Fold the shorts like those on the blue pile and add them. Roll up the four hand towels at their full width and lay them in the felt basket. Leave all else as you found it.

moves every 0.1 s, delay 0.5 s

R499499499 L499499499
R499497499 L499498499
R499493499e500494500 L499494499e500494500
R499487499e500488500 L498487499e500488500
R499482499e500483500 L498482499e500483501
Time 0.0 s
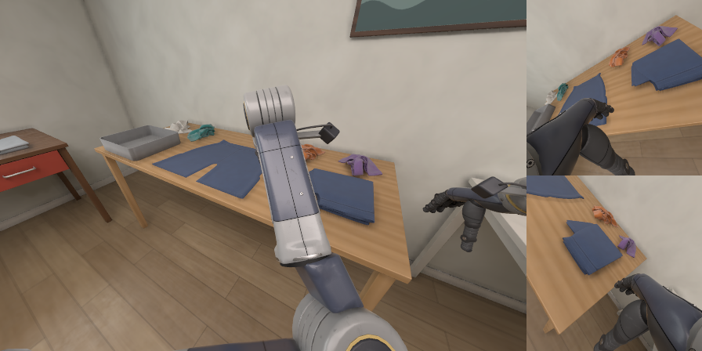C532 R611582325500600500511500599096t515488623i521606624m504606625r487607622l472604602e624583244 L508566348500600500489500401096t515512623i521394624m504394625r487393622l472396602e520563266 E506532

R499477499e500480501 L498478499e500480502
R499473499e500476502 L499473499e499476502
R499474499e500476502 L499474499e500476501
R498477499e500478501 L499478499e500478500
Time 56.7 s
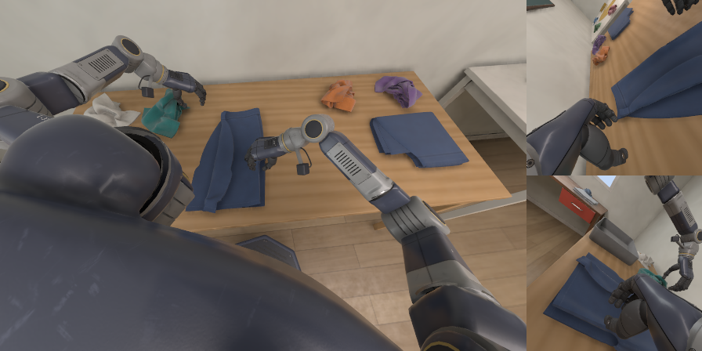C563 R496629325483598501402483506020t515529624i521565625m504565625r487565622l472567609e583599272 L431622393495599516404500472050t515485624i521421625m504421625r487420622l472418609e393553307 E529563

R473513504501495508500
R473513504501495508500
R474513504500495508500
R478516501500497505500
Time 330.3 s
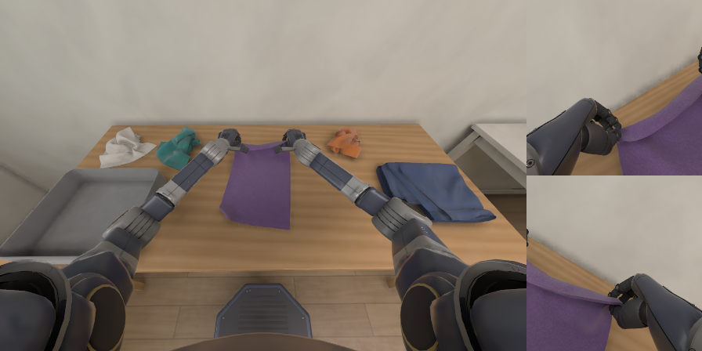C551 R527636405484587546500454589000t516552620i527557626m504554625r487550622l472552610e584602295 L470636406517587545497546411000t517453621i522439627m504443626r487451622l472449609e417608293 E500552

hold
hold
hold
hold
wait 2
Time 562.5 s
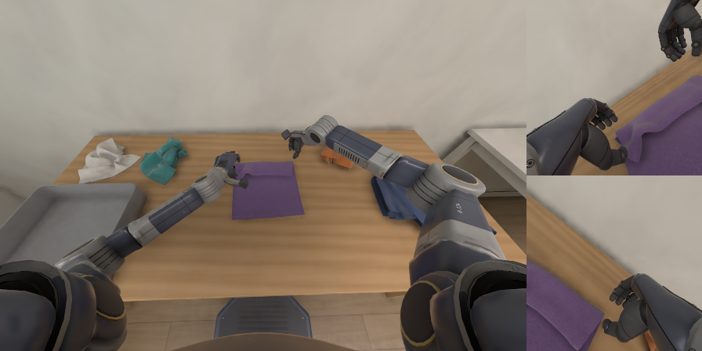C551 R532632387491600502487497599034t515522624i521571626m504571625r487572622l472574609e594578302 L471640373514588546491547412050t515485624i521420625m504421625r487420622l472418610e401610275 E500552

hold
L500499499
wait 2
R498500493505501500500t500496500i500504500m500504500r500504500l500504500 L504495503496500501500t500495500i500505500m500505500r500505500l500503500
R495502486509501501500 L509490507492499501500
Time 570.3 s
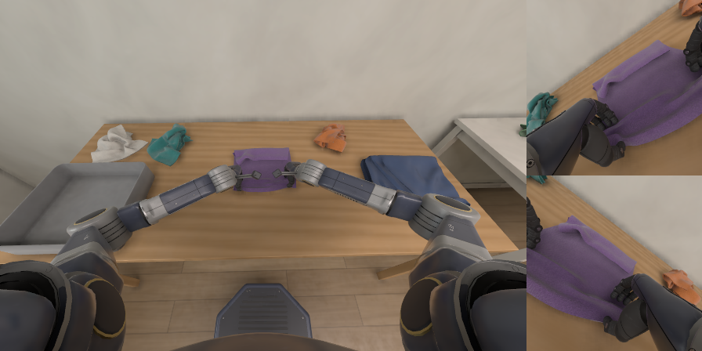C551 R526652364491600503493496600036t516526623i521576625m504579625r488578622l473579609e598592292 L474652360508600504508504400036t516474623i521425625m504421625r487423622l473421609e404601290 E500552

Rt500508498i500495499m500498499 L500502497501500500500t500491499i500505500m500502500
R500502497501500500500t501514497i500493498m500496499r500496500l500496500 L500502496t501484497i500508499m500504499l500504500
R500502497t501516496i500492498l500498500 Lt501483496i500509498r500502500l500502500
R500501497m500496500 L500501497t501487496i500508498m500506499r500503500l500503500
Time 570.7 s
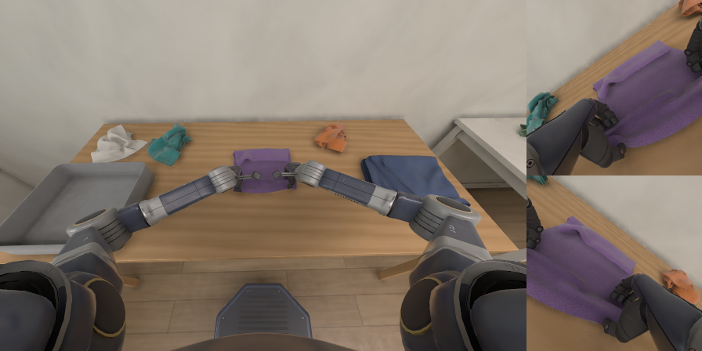C551 R526652363491600504493496600038t515523624i521576625m504577625r487575622l473577609e599592292 L474652359508600505508504400039t515478624i521425625m504423625r487425622l473423609e404601289 E500552

Rt500507499i500495500m500496500r500498500l500498500 L500501497500500500500t500492498i500506499m500505500r500504500l500504500
R500501497501500500500t500504500m500496500r500497500l500497500 L500501496501500500500
R500501496t500503500i500497500m500496500r500497500l500497500 Lt500496500i500504500m500503500r500503500l500503500
R500500496501501500500t500504499i500496499m500495499r500496500l500496500 L500500497501500500500t500496499i500505499m500504499r500503500l500503500
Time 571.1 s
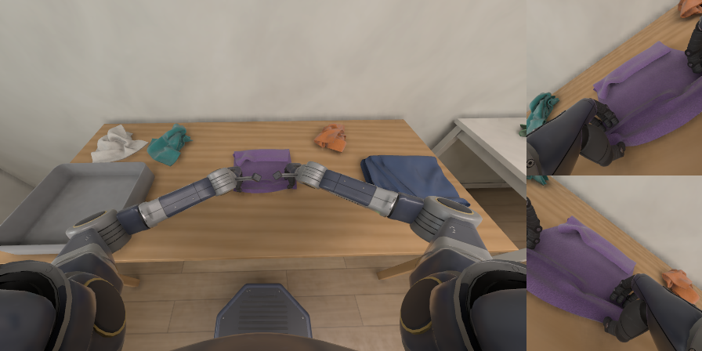C551 R526652362491599504493495600030t516528623i521571625m504575625r487571622l472573609e599593291 L474652359508600506508505400031t516472623i521429625m504424625r487428622l473427609e404602289 E500552

R501501497t500504499i500496499l500496500 L500501497t500495499i499506499r500503500
R501501497501500500500t500504499i500496499m500496499r500497500 L500501497501499500500i499506499m500504500r500503500l500503500
R500500497502500500500m500497500r500498500l500498500 L500500497502499500500t500495499i499506499m500503500
Rr500498500 L500500497501500500500i500507498m500503500r500502500l500502500
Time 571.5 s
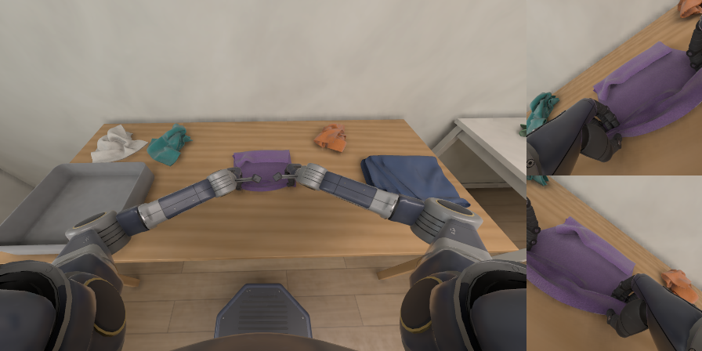C551 R526652362491599506493494600013t517540621i521565624m504571624r488569622l472571609e600593290 L474652358508599507508506400014t516460621i521435624m504429624r487432622l472430609e404602288 E500552

Rt500503499i499496499m500497500l500499500 Lt501494498i500508498m500503499r500502500l500502500
Rt500504499r500498500l500498500 Lm500503500r500503500
Lt500494498
Ri500495500m500498500 Ll500501500
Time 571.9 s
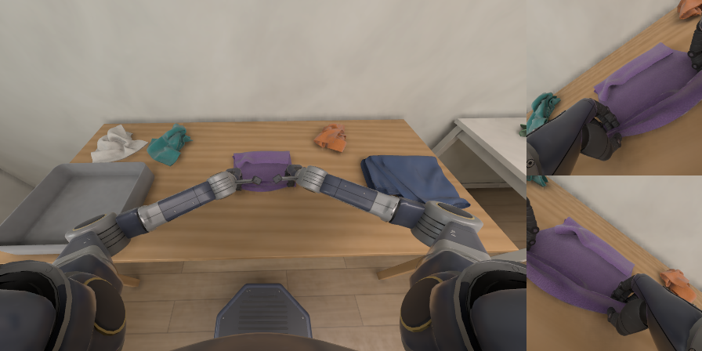C551 R527652361491599507493492599007t517543620i521562624m504567624r488565622l472566609e600594288 L475652357508599509508508401011t516459621i521436625m504432624r487435622l472434609e404603287 E500552

Rt500504499 Lt500493498i500508498m500503499
R500500499502500500500i500495499m500498500r500499500l500499500 L500501499502500500500l500501500e499499500
R501500498503500500500t500506498i500494498m500497499r500498500l500498500 L500501498503500500500
R501500498504500501500m500497499 L500500498504499500500t500493497i500509497r500502499l500501500
R500500499504501501500t500506498 L500500498504499500500
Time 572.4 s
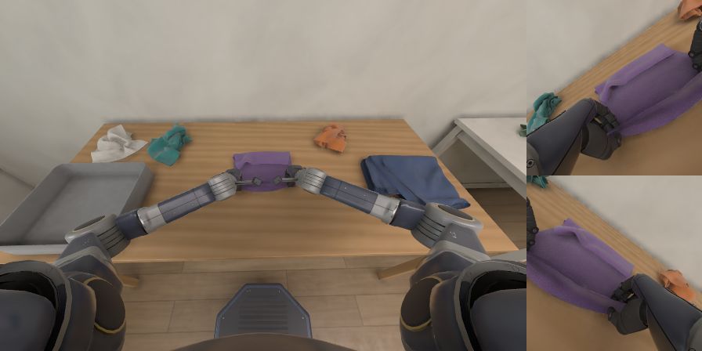C551 R526652360491599508494491599005t516544620i521562624m504565624r488562622l472564609e600595288 L475652357508599510508509401009t516459621i521436625m504435625r487438622l472436609e403603286 E500552

R500500499
Rm500498500 Lt500493498i499509498
Rt500506498r500499500
hold
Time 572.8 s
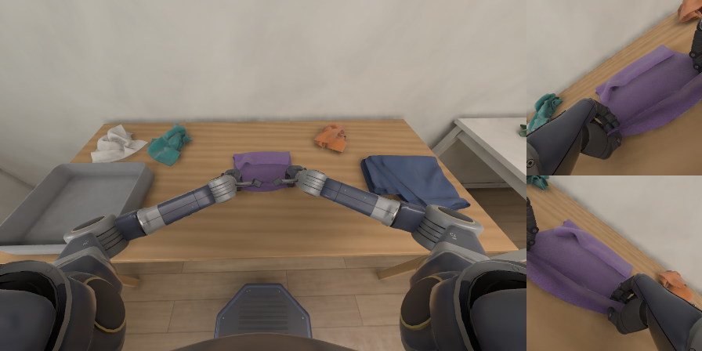C551 R527652360491599512493488599004t517543621i521561624m504564624r488561622l472562609e600596287 L475652357508599513508512401008t516459621i521436625m504435624r487438622l472437609e403603286 E500552

Ri500493498m500498499l500499500 Lt500492497m500503499
Ll500501500
Li500510497
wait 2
Rt500507497
hold
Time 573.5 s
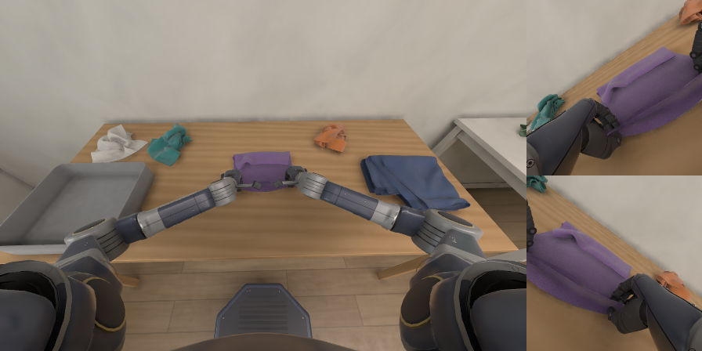C551 R527652360490598514494485599003t517544621i521561625m504563624r488559622l472561609e600597285 L475652357508599515509515401008t516458622i521436626m504436624r487440621l472438609e403604285 E500552

hold
R500496499498499499500m500498500 L499496500498500500500
R500492500497499499500 L499492500497501500500
R500489500497500500500e502487509 L499490500497501500500r500501500
R501488500497500500500t500507498i499493498m500498499r500499500 L500489499497500500500
R501487499500500500500 L500487498500500500500r500501500
R500486498503500500500 L500485498503500500500
R500485497505500500500m500497499l500499500 L500485498505500500500
R501485498505501501500t500508497i500492498r500499500 L500485498505500500500e497496501
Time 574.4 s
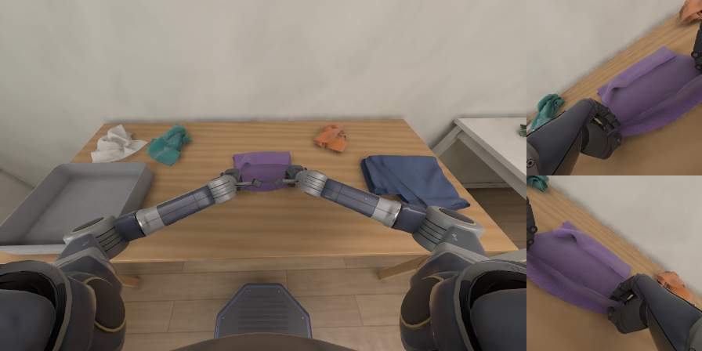C551 R527651360491599512493488599003t517544621i521561624m504562624r488559622l472561609e601596287 L474651357508599513508512401008t516459622i521437626m504436624r487440621l472439609e403603286 E500552

R500486498505501501500 L500486497505499500500e497496501
R500486498505500500500 L499486498505499501500
R500486498505500500500l501499500 L499486498505500501500
R500486498505501501500m501497499 L500486498505500500500
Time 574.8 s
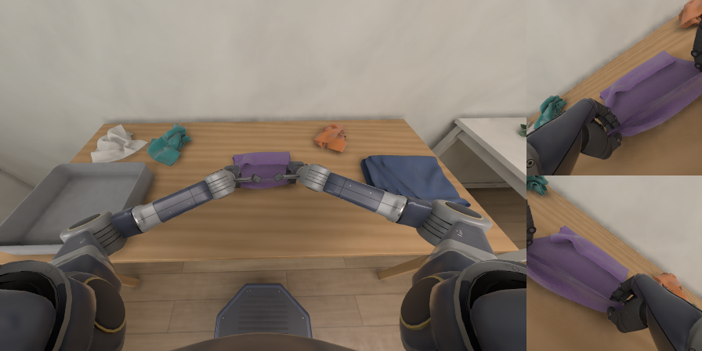C551 R527646360491599511494489599003t517544622i521561625m504562624r488558622l472561609e602592288 L474646356508599512508511401008t516459622i521437626m504436624r487440622l472439609e402602287 E500552

R500491498i499492497 L500491498503500500500
R500497498501500500500
hold
hold
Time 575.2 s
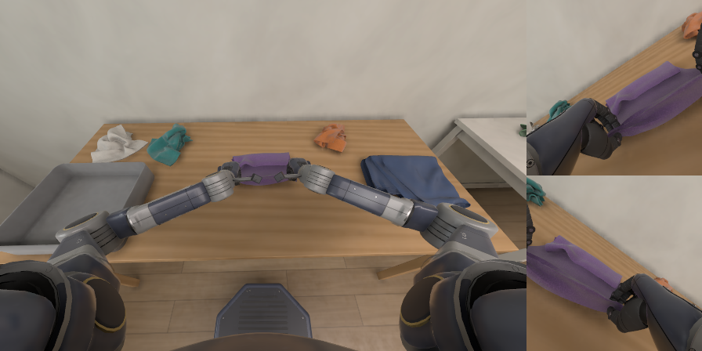C551 R527640360490598518494481598002t517544622i521561625m504562624r488558622l472560609e603592286 L474640356507598519509519402007t516459622i521437626m504436624r487440622l472439609e401600287 E500552

hold
R500487495503501500500e502496501 L499487498503502500500
R499474492506501500500e504494500 L498474497506504500500
R498469490506502500500e503496500 L498469496507505500500
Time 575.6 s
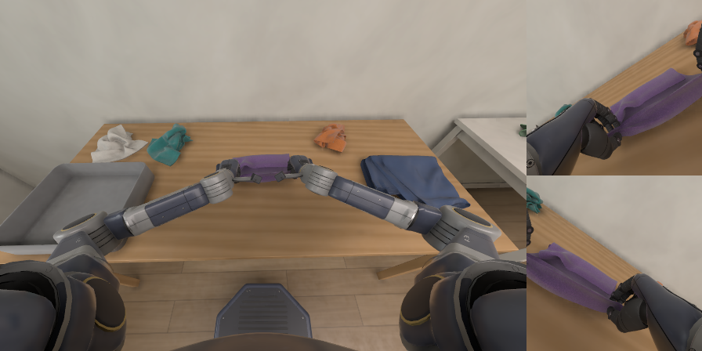C551 R527635360489597523496476597002t517544622i521561625m504562624r488558622l473559609e604593285 L474635356507597525509524403007t516458621i521437626m504436624r487441621l472439609e400600286 E500552

R498469490506502500500e501496501 L498470497506505500500
R498470491506502500500e501495503 L498470498506506500500
R499471491506502500500e501495503 L498470497506505500500
R499471490506501501500e502494502 L499471494506503500500
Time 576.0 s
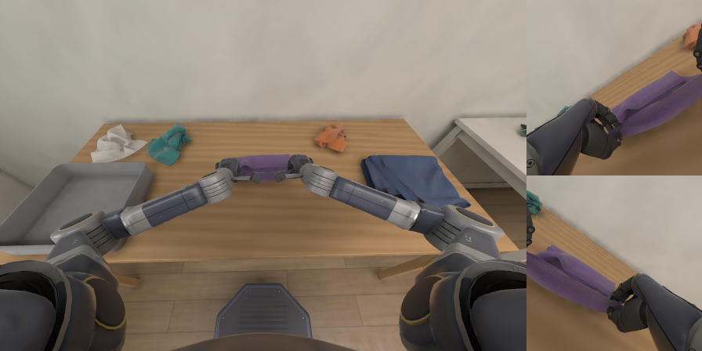C551 R527632359490596527496473596002t517544622i521561625m504562625r488558622l473559609e604592285 L474632356507596527507527404007t516458621i521437626m504436624r487441621l472439609e400600286 E500552

R499471490505500501500 L499471491505501500500
R500471490505500500500 L500471490505500500500
R500471490505500500500 L500471490505499500500e499491506
R500472490505501500500 L500472490505499499500e499490506
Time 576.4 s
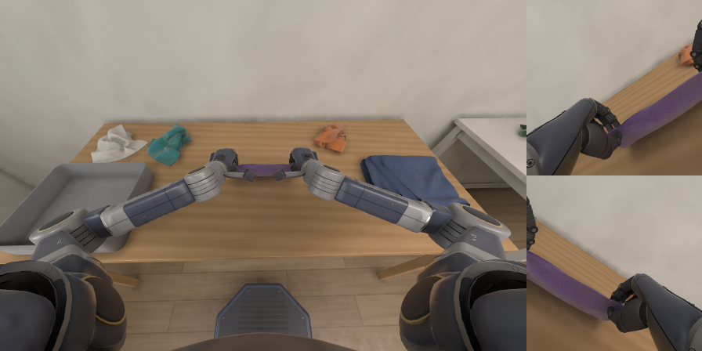C551 R526618355491593536499464593002t517544622i521561625m504562625r488557622l473559609e605590285 L473618355510593536499536407007t517458621i521437626m504436624r487441621l472439609e395595285 E500552

R499473490505501500500 L500472490505500499500e499491505
R499472490505500500500 L500472489505500500500e500492506
R500471489505500500500 L500472489506500500500e501489507
R500471487505500500500 L501472488505500500500
